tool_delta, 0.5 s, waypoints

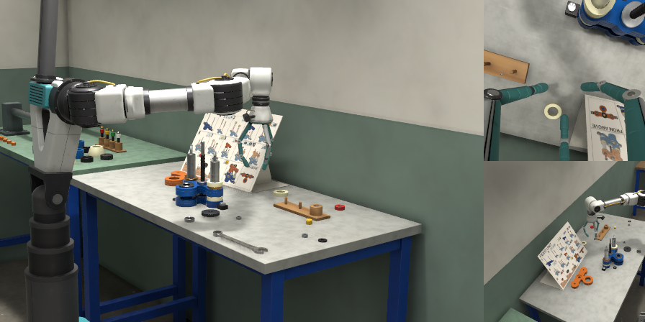R 66 523 2438, -1 100 0, -41 0 91, 65, tips 0 -38 199, 34 19 199, -34 19 199. Base. Camera 644, 0 21 98, 100 -1 0

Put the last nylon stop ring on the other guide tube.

R403516573500499515501t500500500i500500500m500501500 B500500500
